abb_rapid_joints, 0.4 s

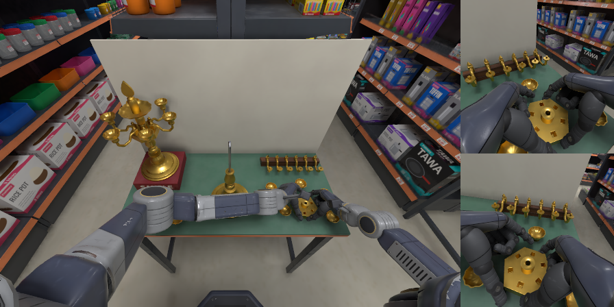R joints 99 57 -116 97 64 -27 26, 443 -302 21, 11 47 -87, 97 -23 0, 55, tips 15 0 125, 15 94 125, 6 45 63, -11 43 56, -22 42 51. L joints -10 53 -88 63 20 -32 99, 451 -267 33, -15 -60 -79, -97 24 0, 72, tips 15 12 123, 15 -106 124, 6 -44 74, -9 -40 66, -21 -39 60. Torso joints 591. Base. Head 0 47. Camera 113 -2 672, 68 0 -73, 0 -100 0
T_ROB_R: MoveAbsJ [98.8,56.8,-116.1,96.7,63.9,-27.2,26.4], vmax, fine, tool0;
T_ROB_R: g_MoveTo 54.7;
T_ROB_R: Set_thumb [14.8,-0.1,124.9];
T_ROB_R: Set_index [14.7,94.3,125.2];
T_ROB_R: Set_middle [6.4,44.7,63.2];
T_ROB_R: Set_ring [-10.6,42.7,55.7];
T_ROB_R: Set_little [-22.1,41.9,50.9];
T_ROB_L: MoveAbsJ [-10.3,53.4,-88.0,62.5,20.0,-31.9,99.4], vmax, fine, tool0;
T_ROB_L: g_MoveTo 71.7;
T_ROB_L: Set_thumb [15.1,11.9,123.1];
T_ROB_L: Set_index [15.3,-105.5,123.6];
T_ROB_L: Set_middle [5.8,-44.0,74.0];
T_ROB_L: Set_ring [-9.4,-40.0,66.1];
T_ROB_L: Set_little [-21.0,-38.6,59.8];
Set_torso [590.9];
Set_base [0.0,0.0,0.0];
Set_head [-0.1,46.9];

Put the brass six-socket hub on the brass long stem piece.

T_ROB_R: MoveAbsJ [98.9,56.9,-116.3,96.8,64.2,-27.1,26.0], vmax, fine, tool0;
T_ROB_R: g_MoveTo 39.4;
T_ROB_R: Set_thumb [14.0,32.0,123.0];
T_ROB_R: Set_index [17.6,57.1,122.8];
T_ROB_R: Set_middle [6.4,44.8,63.2];
T_ROB_R: Set_ring [-10.8,42.9,55.2];
T_ROB_R: Set_little [-21.7,41.9,51.1];
T_ROB_L: MoveAbsJ [-11.0,52.3,-87.6,60.7,18.9,-30.5,99.5], vmax, fine, tool0;
T_ROB_L: g_MoveTo 56.8;
T_ROB_L: Set_thumb [15.2,1.9,123.9];
T_ROB_L: Set_index [15.3,-94.8,125.5];
T_ROB_L: Set_middle [5.8,-44.0,73.9];
T_ROB_L: Set_ring [-9.5,-40.1,66.2];
T_ROB_L: Set_little [-20.9,-38.6,59.9];
